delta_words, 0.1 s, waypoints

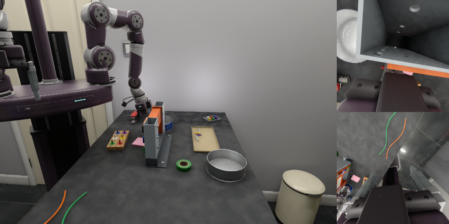R -384 132 459, 0 100 0, -82 0 -57, 94. L -110 412 955, 26 96 -2, -10 0 -100, 7. Base. Camera 501, 0 35 94, 100 1 0

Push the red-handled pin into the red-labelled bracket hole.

R right 0 L right 5 down 1 near 1 ccw 1 tipleft 1 close 7 B500500500
